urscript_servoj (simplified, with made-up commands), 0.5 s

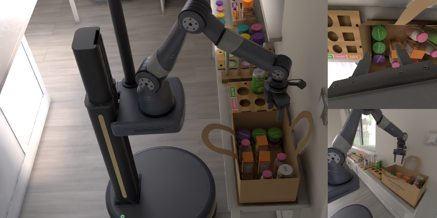R joints 20 38 76 0 66 -38, 521 -170 208, -1 0 -100, 31 -95 -1, 60. Torso joints 497. Base. Camera 256 -1338 1468, -9 69 -72, 99 2 -11
servoj([0.3549, 0.6570, 1.3346, 0.0014, 1.1588, -0.6666])
rq_move(115)
set_torso([0.497])
set_base([0.000, 0.000, 0.0000])

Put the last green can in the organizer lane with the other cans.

servoj([0.5917, 0.8569, 1.0190, -0.0060, 1.2751, -1.0448])
